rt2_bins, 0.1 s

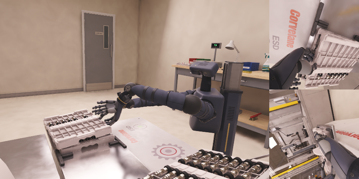R 675 318 848, 12 78 62, 74 35 -58, 29, tips 56 104 74, 26 141 100, 5 153 102, -18 145 97, -40 123 85. L 630 497 795, 93 21 -30, 30 4 95, 16, tips 16 -47 121, 21 -81 125, 4 -76 123, -12 -78 121, -28 -78 110. Camera 261 1369 1158, 21 -95 -21, -97 -22 4

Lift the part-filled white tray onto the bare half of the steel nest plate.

0 128 128 128 128 128 128 180 128 128 128 128 128 128 128 128 128 128 128 128 128 128 128 130 129 129 127 131 125 118 128 134 129 128 126 128 128 125 128 128 128 128 128 128 128
